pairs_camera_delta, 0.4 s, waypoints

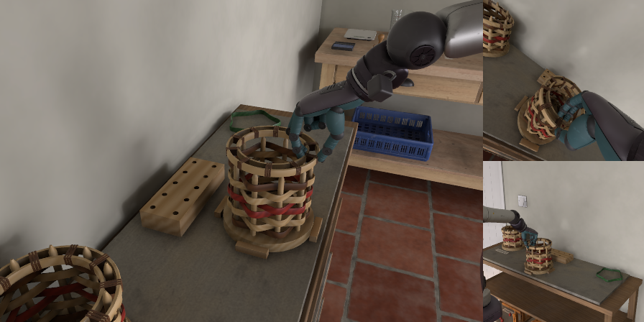R 122 -14 674, -4 83 55, -92 -25 31, 17, tips 15 31 124, 23 63 125, 6 63 125, -10 43 56, -22 41 51. Base. Camera 525, 1 -86 -52

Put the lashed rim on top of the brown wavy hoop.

position x=+0 y=+16 z=+9 grip=-14 thumb thumb_x=+3 thumb_y=+31 thumb_z=-14 index index_x=-2 index_y=-17 index_z=-6 middle middle_x=+0 middle_y=-16 middle_z=-8 ring ring_x=+0 ring_y=+0 ring_z=+0 little little_x=+0 little_y=+0 little_z=+0 | base forward=+0 left=+0 turn_left=+0.0
